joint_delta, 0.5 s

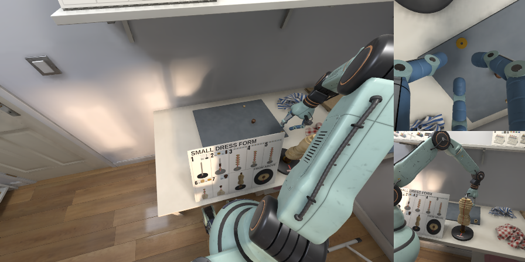R joints 48 35 89 12 58 -88, 352 -378 157, -2 14 -99, 85 53 6, 35, tips 0 -26 147, 22 13 147, -22 13 147. Torso joints 285. Base. Camera 42 194 725, 55 -13 -82, -22 -97 0

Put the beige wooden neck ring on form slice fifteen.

R501618426464392459499i500500500m500500500 B500500500
